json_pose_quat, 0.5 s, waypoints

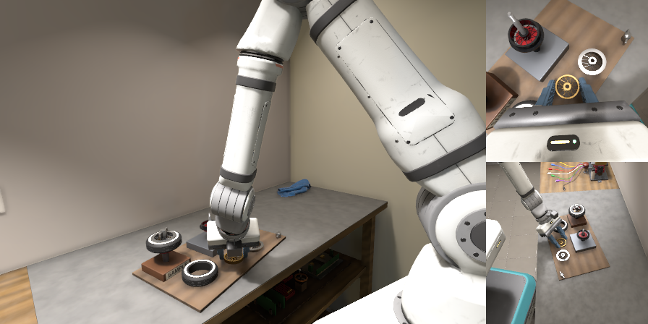R 456 172 23, 55 -22 -81, -37 -93 0, 47. Camera -98 412 362, 88 -44 -18, -45 -89 -4
{"arm": {"position": [0.456, 0.172, 0.023], "rotation": [0.058, 0.933, -0.180, 0.304], "gripper": 0.047}}

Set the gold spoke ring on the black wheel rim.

{"arm": {"position": [0.477, 0.177, 0.091], "rotation": [0.052, 0.937, -0.161, 0.305], "gripper": 0.043}}
